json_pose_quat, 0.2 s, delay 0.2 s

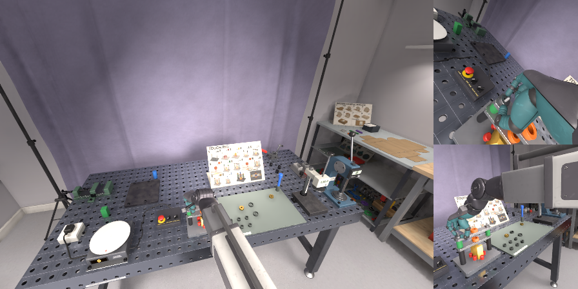R 712 226 994, 11 8 -99, 89 43 14, 6, tips 17 28 105, 19 64 105, 7 32 71, -8 29 64, -17 31 56. Base. Camera 44 161 1720, 88 -11 -47, -12 -99 0
{"arm": {"position": [0.712, 0.226, 0.994], "rotation": [0.026, 0.528, 0.846, 0.064], "gripper": 0.006, "thumb": [0.017, 0.028, 0.105], "index": [0.019, 0.064, 0.105], "middle": [0.007, 0.032, 0.071], "ring": [-0.008, 0.029, 0.064], "little": [-0.017, 0.031, 0.056]}, "base": [0.000, 0.000, 0.000]}

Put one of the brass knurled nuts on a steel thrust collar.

{"arm": {"position": [0.712, 0.225, 0.995], "gripper": 0.015, "thumb": [0.017, 0.023, 0.104], "index": [0.018, 0.072, 0.105], "middle": [0.006, 0.036, 0.084], "ring": [-0.009, 0.030, 0.074], "little": [-0.017, 0.031, 0.064]}}
